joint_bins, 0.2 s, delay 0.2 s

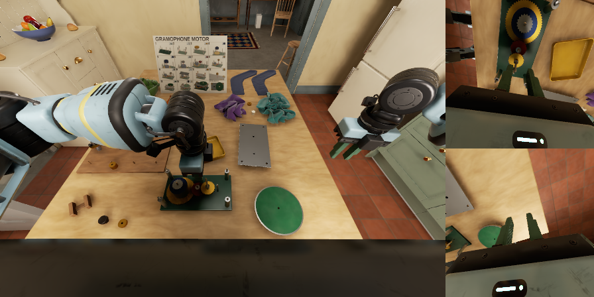R joints 119 69 -94 114 92 -90 54, 442 -359 165, 0 0 -100, -16 -99 0, 28. L joints 112 27 -89 118 -93 90 1, 394 69 145, 1 0 -100, 100 0 1, 29. Torso joints 430. Base. Head 0 52. Camera 177 -1 532, 62 0 -79, 0 -100 0

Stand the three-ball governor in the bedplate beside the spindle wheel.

128 128 128 128 128 128 128 66 125 151 128 126 125 127 103 80 128 128 128 128 128 128
